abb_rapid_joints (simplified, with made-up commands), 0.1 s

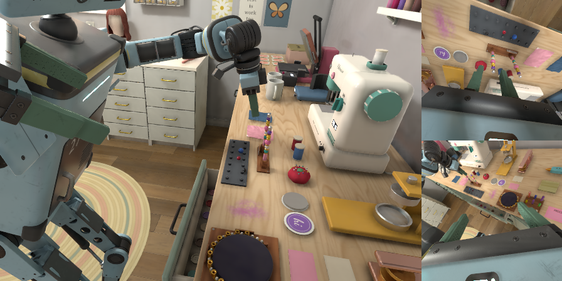R joints 36 81 59 136 -55 94 35, 268 -319 410, 62 48 -62, 49 -86 -17, 110. L joints 119 27 -79 94 -99 99 -122, 557 118 224, 28 4 -96, 11 99 8, 36. Torso joints 441. Base. Camera 406 -601 529, 3 86 -50, 100 -1 4
T_ROB_R: MoveAbsJ [35.8,80.8,59.0,136.1,-54.7,93.7,34.6], v10, fine, tool0;
T_ROB_R: g_MoveTo 110.0;
T_ROB_L: MoveAbsJ [118.9,26.9,-79.4,93.9,-99.5,98.8,-121.9], v10, fine, tool0;
T_ROB_L: g_MoveTo 36.2;
Set_torso [441.1];
Set_base [0.0,0.0,0.0];

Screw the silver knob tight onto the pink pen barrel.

T_ROB_R: MoveAbsJ [35.7,80.9,59.0,136.1,-54.7,93.6,34.6], v10, fine, tool0;
T_ROB_L: MoveAbsJ [119.8,27.9,-79.4,100.2,-101.8,99.6,-112.6], v300, fine, tool0;
Set_base [-0.1,0.1,0.0];
